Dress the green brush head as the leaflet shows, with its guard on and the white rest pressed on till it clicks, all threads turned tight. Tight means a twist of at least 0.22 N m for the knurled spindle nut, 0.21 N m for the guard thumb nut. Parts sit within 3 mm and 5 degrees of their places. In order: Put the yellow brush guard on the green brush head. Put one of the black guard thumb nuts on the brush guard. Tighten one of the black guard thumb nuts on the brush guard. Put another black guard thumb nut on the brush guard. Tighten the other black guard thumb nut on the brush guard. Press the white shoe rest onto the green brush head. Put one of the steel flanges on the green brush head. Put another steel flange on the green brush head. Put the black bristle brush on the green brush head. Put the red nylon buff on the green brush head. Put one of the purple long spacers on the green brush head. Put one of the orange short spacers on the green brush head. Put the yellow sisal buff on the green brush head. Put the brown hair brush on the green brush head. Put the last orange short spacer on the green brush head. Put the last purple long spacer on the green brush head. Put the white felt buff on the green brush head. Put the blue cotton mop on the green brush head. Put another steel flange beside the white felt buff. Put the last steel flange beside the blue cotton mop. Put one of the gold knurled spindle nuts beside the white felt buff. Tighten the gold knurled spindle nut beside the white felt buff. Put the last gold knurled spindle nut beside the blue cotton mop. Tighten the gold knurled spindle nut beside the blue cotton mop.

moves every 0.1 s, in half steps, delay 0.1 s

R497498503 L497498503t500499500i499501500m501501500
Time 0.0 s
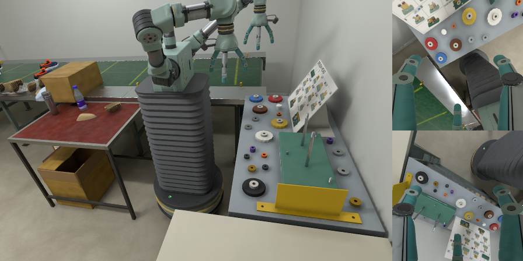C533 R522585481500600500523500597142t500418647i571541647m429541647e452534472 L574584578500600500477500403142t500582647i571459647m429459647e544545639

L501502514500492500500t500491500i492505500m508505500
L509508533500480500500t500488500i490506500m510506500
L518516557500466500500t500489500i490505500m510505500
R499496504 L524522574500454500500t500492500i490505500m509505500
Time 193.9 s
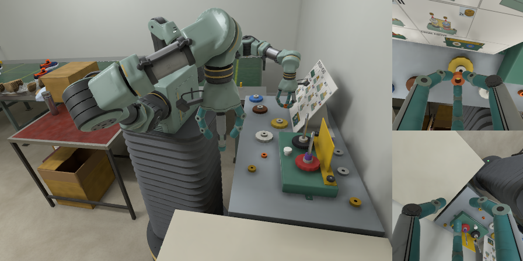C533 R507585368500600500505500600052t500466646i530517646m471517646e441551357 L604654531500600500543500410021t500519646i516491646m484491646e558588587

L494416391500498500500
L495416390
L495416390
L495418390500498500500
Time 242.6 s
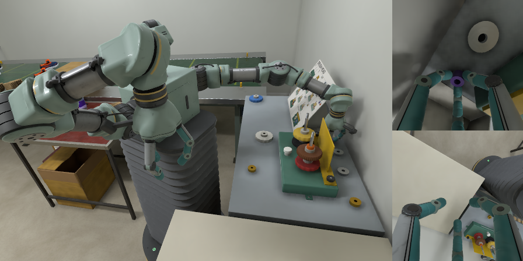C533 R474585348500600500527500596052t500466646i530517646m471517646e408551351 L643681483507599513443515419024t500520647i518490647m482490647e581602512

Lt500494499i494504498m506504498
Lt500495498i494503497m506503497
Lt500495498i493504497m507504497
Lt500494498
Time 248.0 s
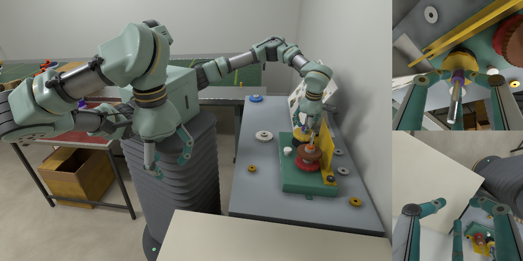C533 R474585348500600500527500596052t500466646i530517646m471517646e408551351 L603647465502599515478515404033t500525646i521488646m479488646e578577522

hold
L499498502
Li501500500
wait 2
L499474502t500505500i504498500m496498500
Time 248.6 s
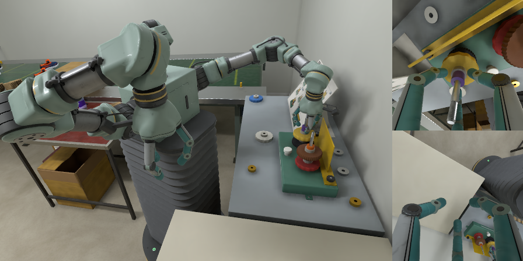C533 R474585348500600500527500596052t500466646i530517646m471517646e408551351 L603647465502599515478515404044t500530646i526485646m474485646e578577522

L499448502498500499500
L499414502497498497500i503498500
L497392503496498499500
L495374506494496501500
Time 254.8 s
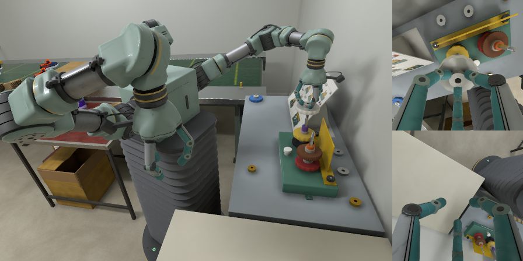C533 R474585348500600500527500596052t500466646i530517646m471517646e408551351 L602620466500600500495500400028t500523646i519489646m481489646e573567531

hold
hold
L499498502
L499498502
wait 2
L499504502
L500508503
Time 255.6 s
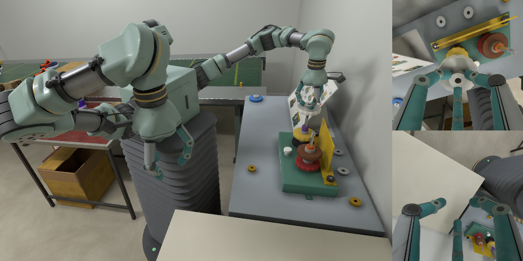C533 R474585348500600500527500596052t500466646i530517646m471517646e408551351 L603620466500600500495500400028t500523646i519489646m481489646e573567530

L500512503
L500512503
L499518502
L499526502
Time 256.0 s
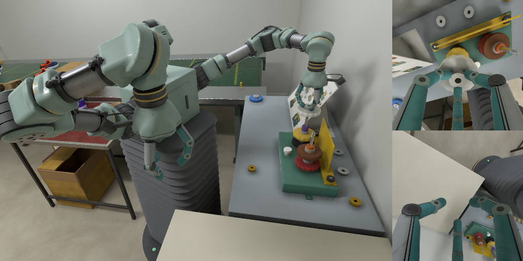C533 R474585348500600500527500596052t500466646i530517646m471517646e408551351 L603623466500600500495500400028t500523646i519489646m481489646e574568530

L497536503
L497544503
L499554502
L499562502t500495498i493503497m507504497
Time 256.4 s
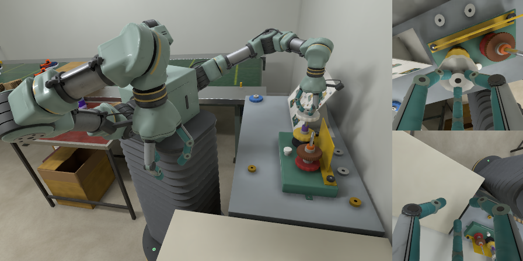C533 R474585348500600500527500596052t500466646i530517646m471517646e408551351 L603629466500600500495500400028t500523646i519489646m481489646e575572531

L499552502t500498499i498501499m503501499
L499534502t500501500i501500500m499500500
L499514502t500502500i502499500m498499500
Lt500503500i503499500m497498500
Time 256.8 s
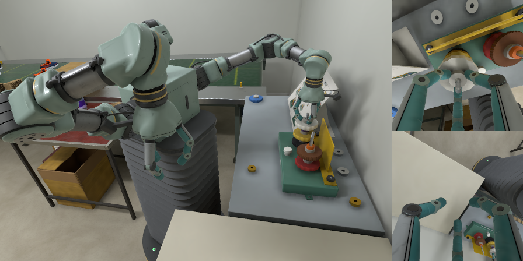C533 R474585348500600500527500596052t500466646i530517646m471517646e408551351 L603638466500600500495500400030t500524646i520489646m480489646e576577531

L496500502t500504500i503498500m497498500
Lt500508500i508495500m492495500
hold
Lt500505501i507495501m493495501
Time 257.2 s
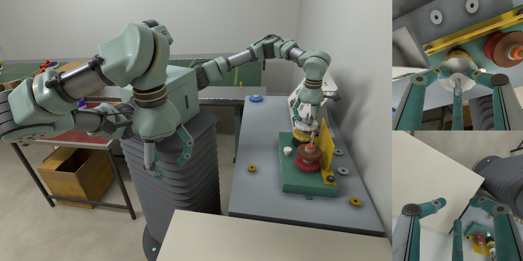C533 R474585348500600500527500596052t500466646i530517646m471517646e408551351 L603639466500600500495500400040t500529646i524487646m476487646e576577532

L499496502i505496501m495497501
L499480502i505497501m496497501
L499460502
L499432502501498498500i500501500m501500500
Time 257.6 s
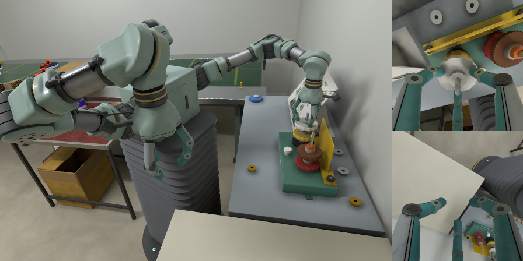C533 R474585348500600500527500596052t500466646i530517646m471517646e408551351 L603638466500600500495500400054t500534647i531482647m469482647e576577532

L499412504501494498500i498501500
L502412523500490500500m502501500
L506428546500488500500
L511474571500486500500
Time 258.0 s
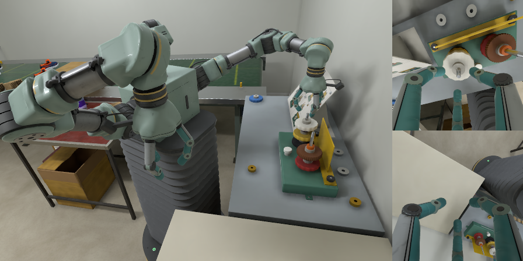C533 R474585348500600500527500596052t500466646i530517646m471517646e408551351 L603625466500600500498500400054t500534647i531482647m470482647e574570531

L515520585500488500500
L516552588500490500500
L516558581500494500500
L511550566500496500500
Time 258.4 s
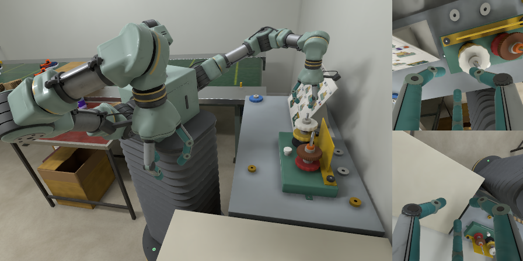C533 R474585348500600500527500596052t500466646i530517646m471517646e408551351 L605626480500600500506500400053t500534647i530482647m470482647e572572542

L506538549
L503522528500498500500
L500508513
hold
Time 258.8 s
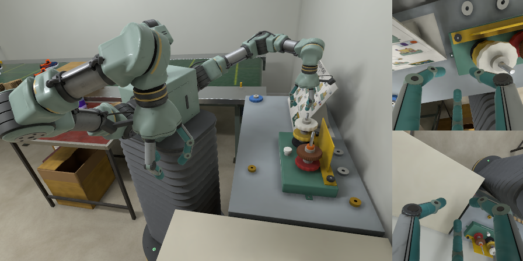C533 R474585348500600500527500596052t500466646i530517646m471517646e408551351 L607634489500600500508500400053t500534647i530482647m470482647e570577550

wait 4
L497496500
hold
hold
B500500503
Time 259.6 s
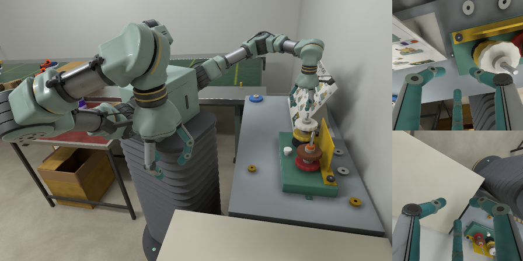C533 R474585348500600500527500596052t500466646i530517646m471517646e408551351 L607634490500600500508500400053t500534647i530482647m470482647e570577550

B500500515
B500500532
B500500548
B500500559
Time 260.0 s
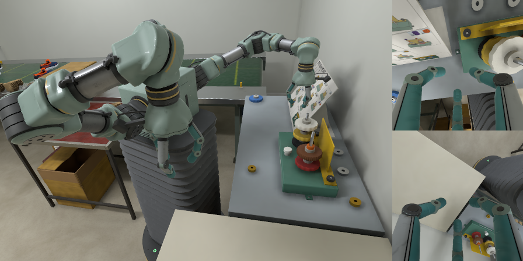C533 R482585349500600500521500598052t500466646i530517646m471517646e414551349 L606634499500600500514500401053t500534647i530482647m470482647e567577556

L500498503500500500500 B500500565
B500500566
B500500561
B500500551
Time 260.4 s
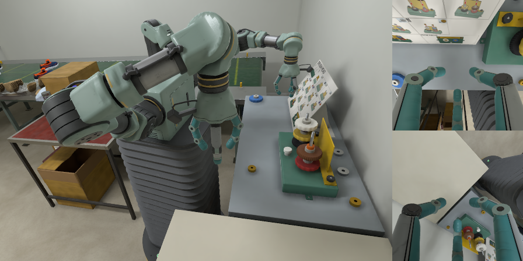C533 R506585358500600500502500600052t500466646i530517646m471517646e438551345 L599634529500600500533500406053t500534647i530482647m470482647e550577576

L496496499 B500500536
B500500518
hold
hold
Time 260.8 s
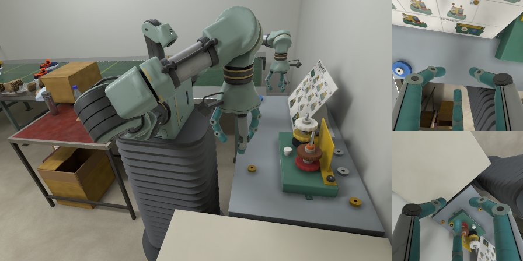C533 R516585364500600500493500600052t500466646i530517646m471517646e453551345 L594634542500600500541500409053t500534647i530482647m470482647e538577586

hold
hold
hold
L495508522
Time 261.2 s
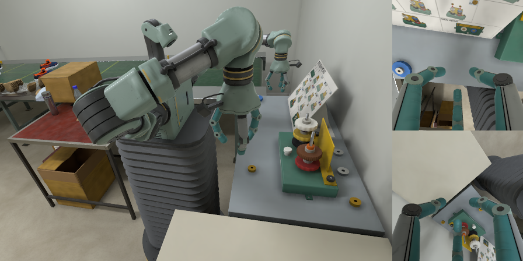C533 R516585363500600500493500600052t500466646i530517646m471517646e452551344 L594634542500600500541500409053t500534647i530482647m470482647e539577586

L491518542500498500500
L485530571500496500500
L483540590500494500500
L482546604500494500500
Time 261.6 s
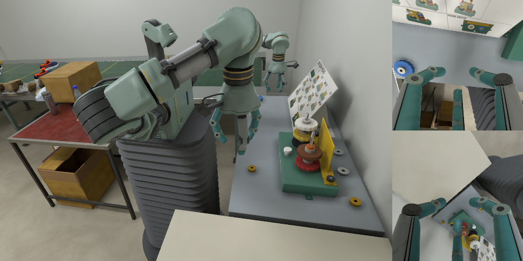C533 R516585363500600500493500600052t500466646i530517646m471517646e452551344 L592637550500600500542500409053t500534647i530482647m470482647e536580590

L481550611500494500500
L480550613500492500500
L480552613500492500500
L481552611500494500500
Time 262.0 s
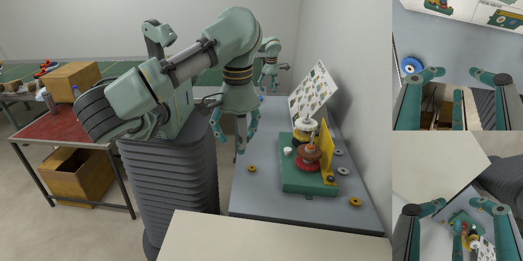C533 R516585364500600500493500600052t500466646i530517646m471517646e452551344 L589647569500600500546500411053t500534647i530482647m470482647e527587599

L481552611501494498500
L479552610501494498500
L479552610501494498500
L481554608502494501500
